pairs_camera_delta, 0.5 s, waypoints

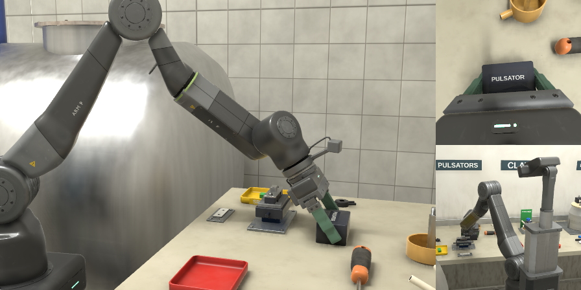R 237 165 1028, 53 85 -2, -31 17 -93, 95. Camera 367, 0 -98 -18

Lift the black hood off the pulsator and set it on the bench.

position x=+0 y=+1 z=+0 rotation rx=-0.1 ry=+0.0 rz=+0.2 grip=+15
